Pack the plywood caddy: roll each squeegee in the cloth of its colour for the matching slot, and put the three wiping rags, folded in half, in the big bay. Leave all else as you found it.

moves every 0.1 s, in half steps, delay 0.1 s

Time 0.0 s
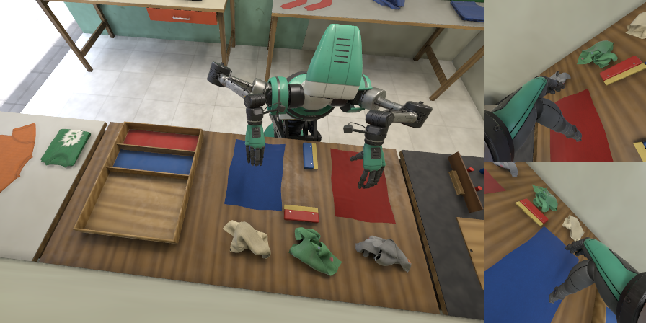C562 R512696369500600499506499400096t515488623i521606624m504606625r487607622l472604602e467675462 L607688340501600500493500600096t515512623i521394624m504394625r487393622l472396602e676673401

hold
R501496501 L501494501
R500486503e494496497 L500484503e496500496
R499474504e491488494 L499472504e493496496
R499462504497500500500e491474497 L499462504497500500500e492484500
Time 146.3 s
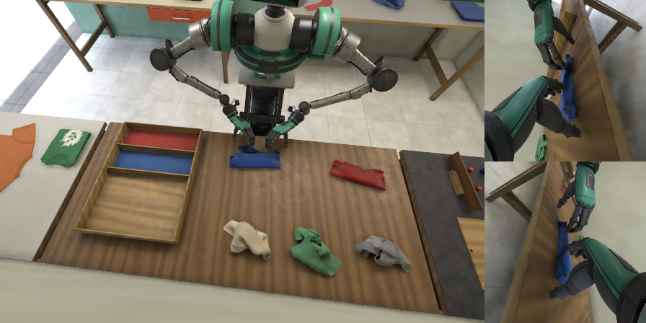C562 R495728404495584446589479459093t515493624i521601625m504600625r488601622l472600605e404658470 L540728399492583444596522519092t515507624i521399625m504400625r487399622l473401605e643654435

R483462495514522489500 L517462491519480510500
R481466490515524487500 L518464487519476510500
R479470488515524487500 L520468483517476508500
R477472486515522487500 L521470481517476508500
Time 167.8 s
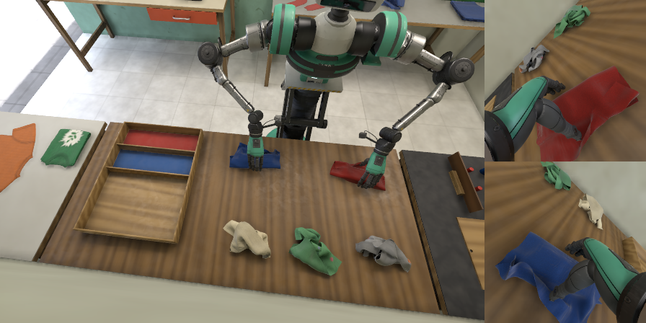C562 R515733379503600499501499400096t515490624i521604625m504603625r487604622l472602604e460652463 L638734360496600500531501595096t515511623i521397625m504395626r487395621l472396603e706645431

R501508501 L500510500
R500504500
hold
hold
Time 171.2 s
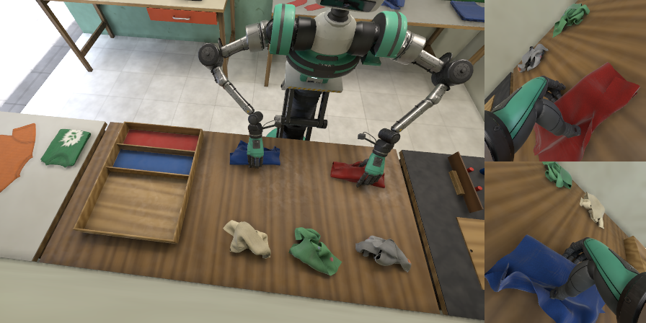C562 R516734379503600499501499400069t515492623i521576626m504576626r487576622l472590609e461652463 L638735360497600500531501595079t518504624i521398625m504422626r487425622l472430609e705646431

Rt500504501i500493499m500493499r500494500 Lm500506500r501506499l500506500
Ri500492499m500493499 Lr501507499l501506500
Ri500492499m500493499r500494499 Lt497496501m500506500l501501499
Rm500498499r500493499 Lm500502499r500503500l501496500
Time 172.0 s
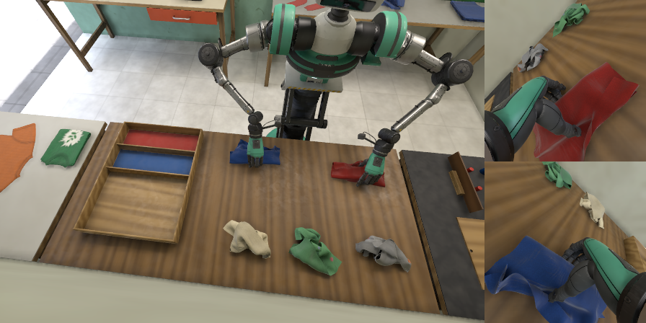C562 R516734379503600499501499400068t517489623i521572626m504573626r487572623l472590609e461652463 L638735360497600500531501595076t517503624i521402627m503421626r487419621l472416609e705646431

Rt499530503 Lr500501500l500501500
Rl500498500 Ll500501500
hold
hold
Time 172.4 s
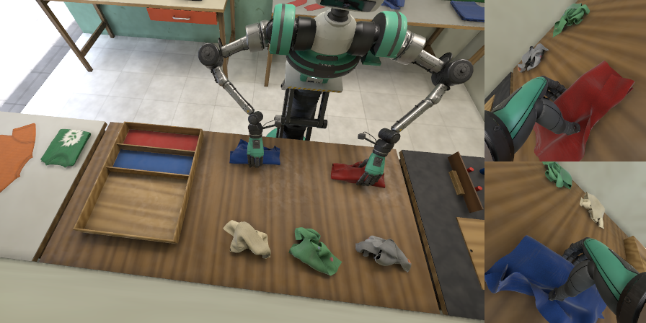C562 R515734379503600499501499400068t517490623i522573626m504573626r487573623l472587609e461652463 L638735360496600500531501595071t518499625i521408628m504418626r487418621l472416609e705646431

R500496500l500499500 L500496500r500499500
R500492500l500499500 L500492500
R500486497m500491497l500498500 L500486500
R501480499 L500482500
R500476500 L500476500r500501500
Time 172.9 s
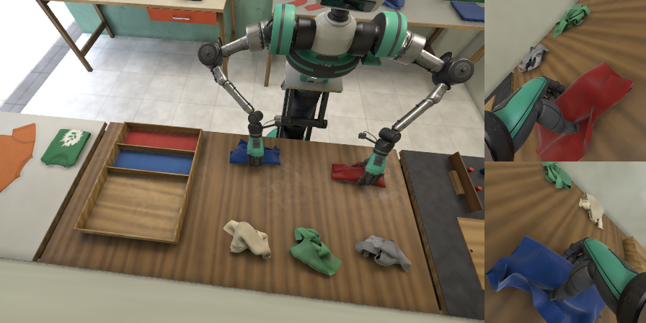C562 R516732379503600499501499400068t517491623i522573626m504573626r487573623l472585609e460651463 L638733360497600500531501595070t518498625i521408628m504416627r487417621l472416609e706645431

R501472501499502501500l500499500 L500472500497502500500
R500472500496504501500 L500470500497506500500
R500472500l500499500 L500470500494508500500r500499500
R499472496496502501500l500499500 L499470501496506501500
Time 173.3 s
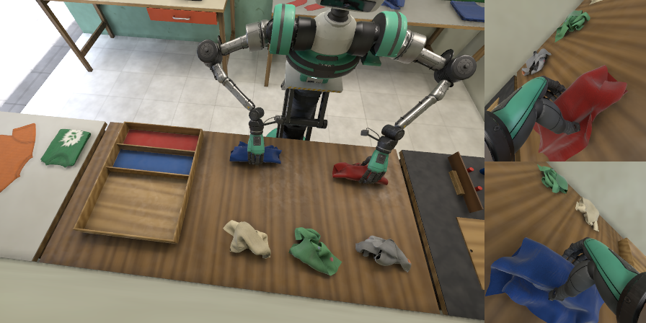C562 R515727379503600497499497400068t517491623i522573626m504573626r487573623l472584609e459649464 L638728360496600498534503594070t518498625i521408628m504416627r487418621l472416609e707643433

R500472494496502501500l500499500 L500470503494506500500
R500474494496502501500l500499500 L501474501497506500500r500501500
R499478496497502500500l500499500 L499480501497506500500
R500484497497502500500l500499500 L500486500
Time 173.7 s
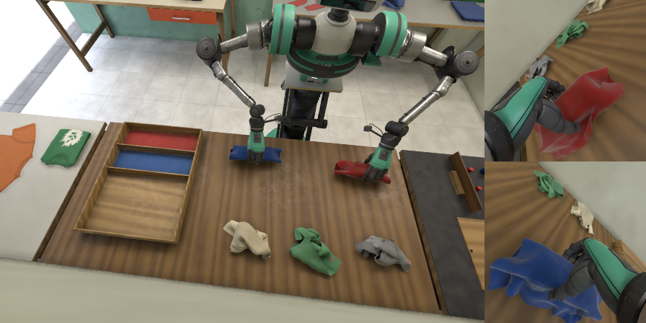C562 R515721378502600494498494400068t517491623i522573626m504573626r487573623l472583609e459648465 L638722360496600495537506593070t518498625i521408628m504416627r487418621l472416609e708640435

R500490497l500499500 L500488500497502500500r500499500
Rl500499500
R500496500l500499500
Rl500499500 Lr500501500
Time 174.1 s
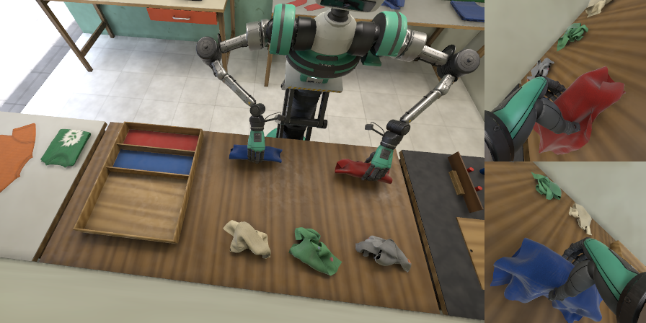C562 R515720377502600493497493400068t517491623i522573626m504573626r487573623l472581609e459647465 L638721360496600494538507592070t518498625i521408628m504416627r487417621l472416609e709640436

Rl500499500
Rl500499500
Rl501499500 Lr500499500
Rl501498500
R501496499 L500496503
R503486497l500499500 L500490503r500501500
R507472493l500499500 L500482500
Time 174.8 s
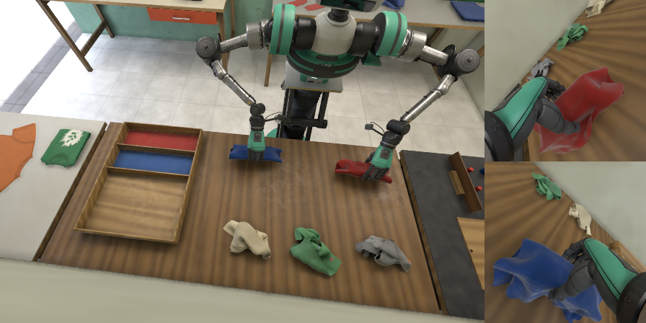C562 R516719377502600493497493400068t517491623i522573626m504573626r487573623l473579609e459647464 L638721360496600494538507592070t518498625i521408628m504416627r487417621l472416609e709640436

R513458490 L501474499
R520452483l500499500 L500468500r500499500
R527452476499500501500l500499500 L501464501
R534460471496502501500 L499466501
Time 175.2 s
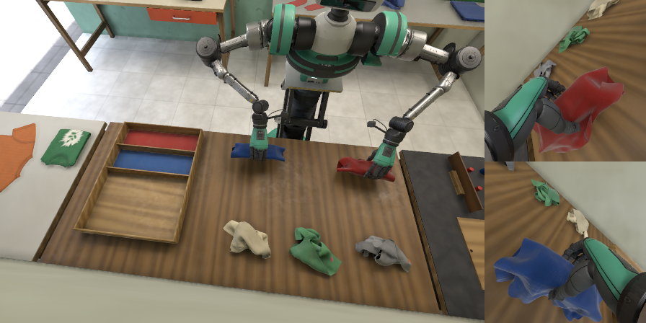C562 R519710373502600493497493400068t517491623i521573626m504573626r487573623l473578609e459648462 L638715360496600494538507592070t518498625i521408628m504416627r487418621l472416609e709638438

R541470470496504501500l500499500e515524456 L500468503500502500500r500501500
R545476465494504500500l500499500 L499470504497502500500
R550480463493504502500 L500472506497502500500
R556482460492504500500l500499500 L499474507497502500500r500499500
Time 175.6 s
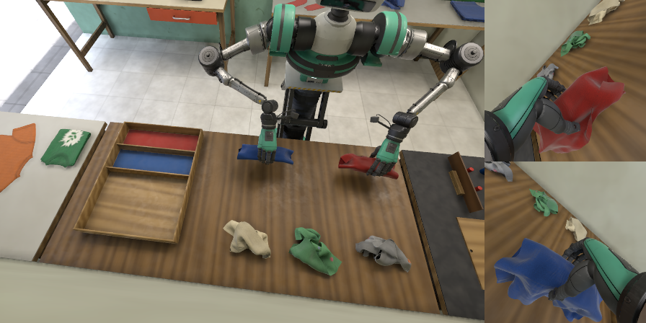C562 R528705366501599489494489401068t517490623i521573626m504573626r487573623l473577609e463654452 L638709360496600493539508592070t518498625i521408628m504416627r487418621l472416609e710636440

R560484458492504500500l500499500 L497476509
R565486457492506500500 L499480510497502500500
R572490452493506502500l500499500 L497482511r500501500
R574492452493504502500l500499500e560532430 L497486511
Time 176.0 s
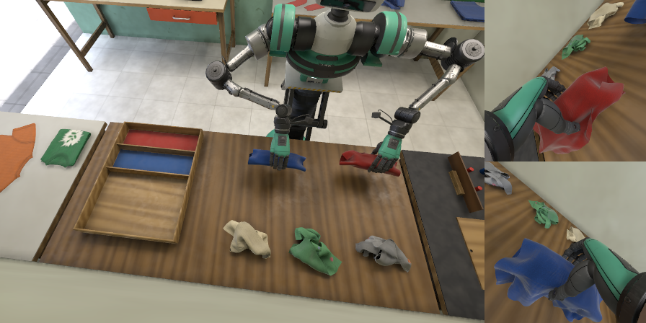C562 R541703357500599483491484402068t517490623i521573626m504573626r487573623l472576609e473662439 L638705362496600491540510591070t518498625i521408628m504416627r487417621l472416609e711634443

R567494457493504502500e556522440 L497490511500502500500
R556494465l500499500e549516453 L499494510
R543496473496502499500l500499500e539514466 L499494507r500499500
R529500481e528510477 L499498507
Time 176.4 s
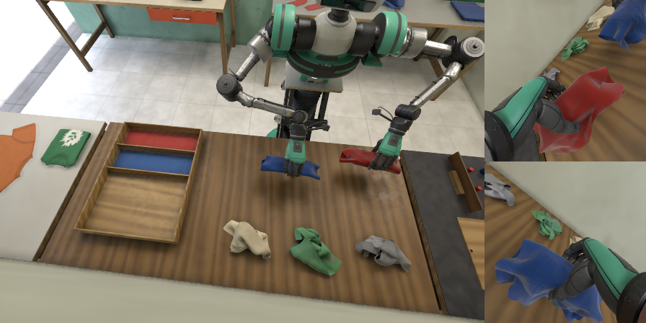C562 R553702349499598480489480403068t517490623i521573626m504573626r487573623l472575609e483666428 L637703364496600491541510591070t518498625i521408628m504416627r487418621l472416609e711633444

R514500491l500499500
R504496499499500501500l500499500
Lr500501500
Rl500499500
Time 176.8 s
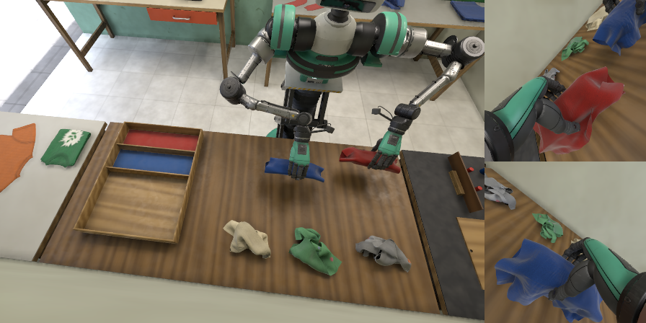C562 R555702348499598479489479403068t517490623i521573626m504573626r487573623l472574609e485667427 L637703365496600491541510591070t518498625i521408628m504416627r487417621l472416609e711633444

R500498500l500499500
L500498500497500500500r500499500
Rl500499500 B500499500
Rl500499500 L500498500500500500500 B500496500
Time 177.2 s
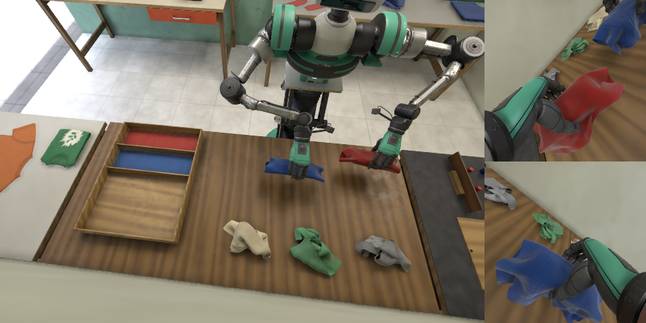C562 R555702348499598479489479403068t517490623i521573626m504573626r487573623l472573609e485667427 L637703364496599490541511590070t518498625i521408628m504416627r487418621l472416609e711633445

Lr500501500 B500491500
Rl500499500 B500484500
Rl500499500 B500478500
Lr500499500 B500473500
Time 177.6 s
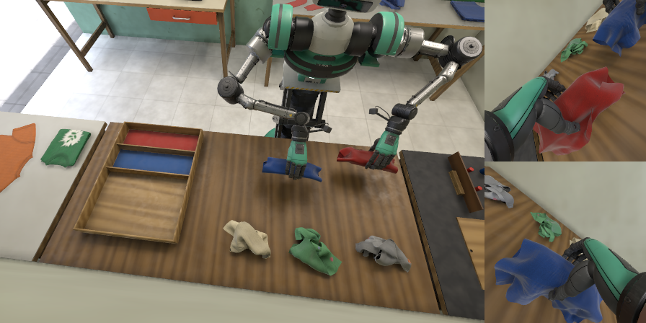C562 R550702348499598479489479403068t517490623i521573626m504573626r487573623l472572609e479667427 L632703365495599491541510591070t518498625i521408628m504416627r487418621l472416609e706633445

Rl500499500 B500468500
B500463500
Rl501499500 L499498501r500501500 B500458500
Rl501499500 B500454501
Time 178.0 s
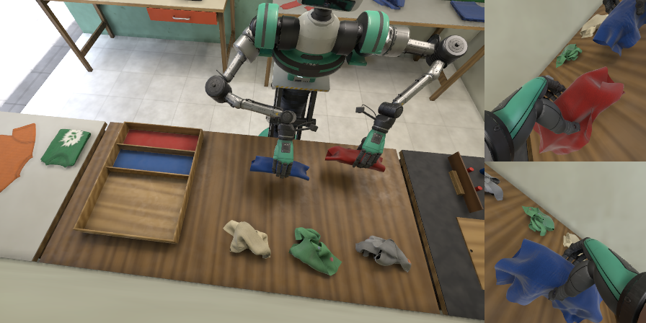C562 R535702350499598479489479403068t517490623i521573626m504573626r487573623l472571609e465667429 L617703367495599491541510591070t518498625i521408628m504416627r487417621l472416609e691633447

B500450501
Rl500499500 Lr500499500 B500446500
B500443500
B500439500
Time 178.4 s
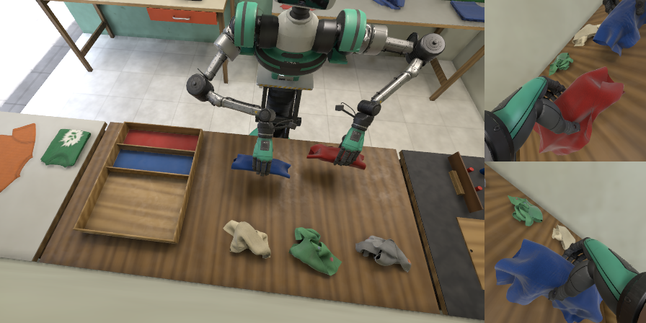C562 R514702352499598479489479403068t517491623i521573626m504573626r487573623l473570609e443667432 L595703369496599491541510591070t518498625i521408628m504416627r487418621l472416609e670633449

Rl500499500 Lr500501500 B501437501
B501434500
B500433500
Rl500499500 Lr500499500 B500432500
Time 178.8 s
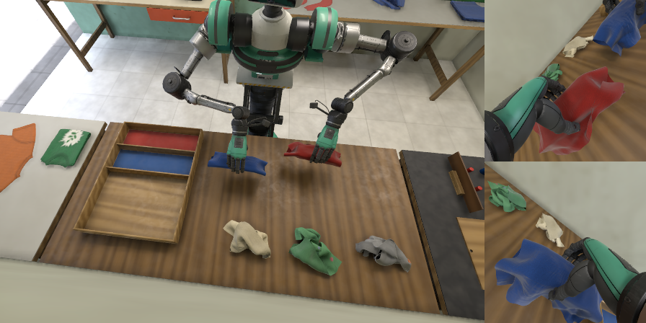C562 R487702355499598479489479403068t517490623i521573626m504573626r487573623l473569609e417667434 L569703372496599491541510591070t518498625i521408628m504416627r487418621l472416609e643633452

B500431501
B500431501
Rl500499500 Lr500501500 B500431500
B500432500
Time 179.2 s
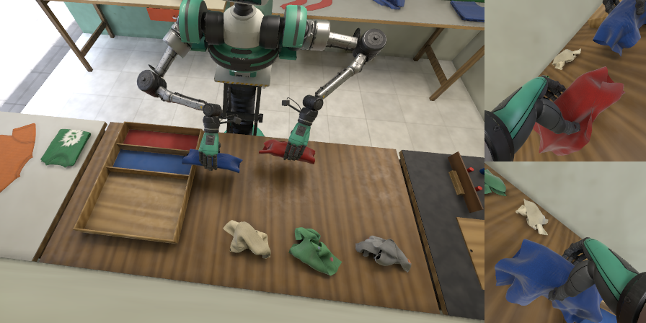C562 R459702358499598479489479403068t517490623i522573626m504573626r487573623l472568609e389667437 L541703376496599491541510591070t518498625i521408628m504416627r487417621l472416609e615633456

B500432500
Rl500499500 Lr500499500 B500434501
B500436500
Rl500499500 B500439500
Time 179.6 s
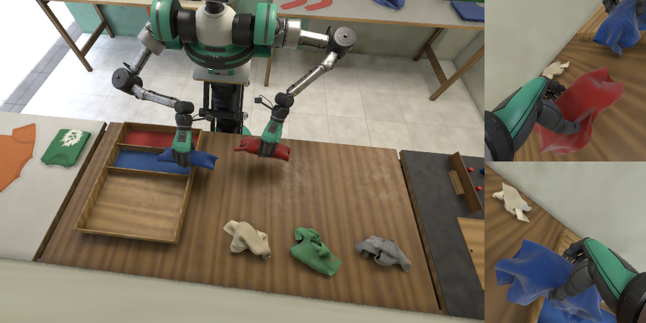C562 R432702361499598479489479403068t517490623i522573626m504573626r487573623l472567609e362667440 L514703379496599491541510591070t518498625i521408628m504416627r487418621l472416609e588633459

Rl500499500 Lr500501500 B500442500
B501445501
B500449500
Lr500499500 B500453500
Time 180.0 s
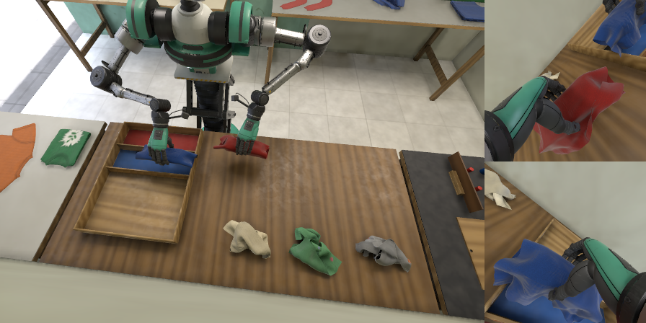C562 R409702364499598479489479403068t517490623i522573626m504573626r487573623l472566609e339667443 L491703381496599491541510591070t518498625i521408628m504416627r487418621l472416609e565633461

B500457500
B501461501
Lr500501500 B500467500
B500472500
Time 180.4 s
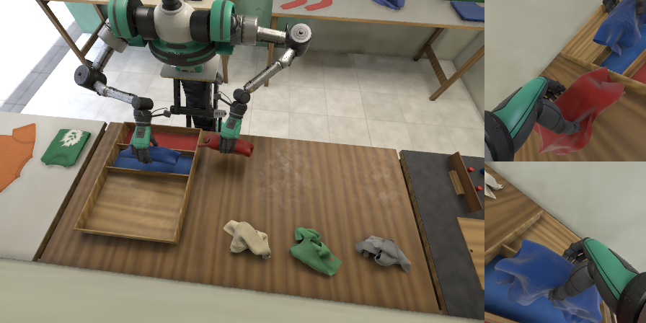C562 R393702366499598479489479403068t517490623i522573626m504573626r487573623l472566609e323667444 L475703383496599491541510591070t518498625i521408628m504416627r487417621l472416609e549633463

B500478500
Lr500499500 B500483500
B500489500
B500494500
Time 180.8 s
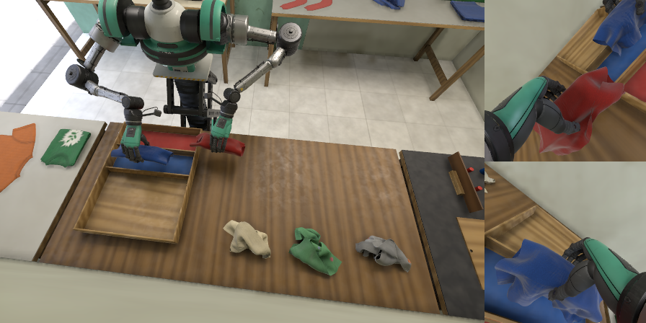C562 R386702366499598479489479403068t517490623i522573626m504573626r487573623l472566609e315667445 L467703384496599491541510591070t518498625i521408628m504416627r487418621l472416609e542633464

Lr500501500
hold
hold
Lr500499500
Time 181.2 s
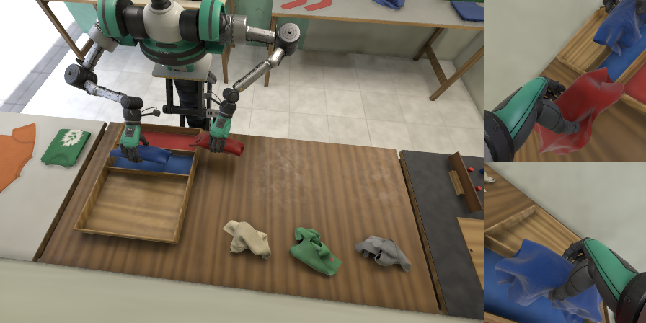C562 R386702366499598479489479403068t517490623i522573626m504573626r487573623l472566609e315667445 L467703384496599491541510591070t518498625i521408628m504416627r487418621l472416609e541633464

hold
hold
Lr500501500
hold
hold
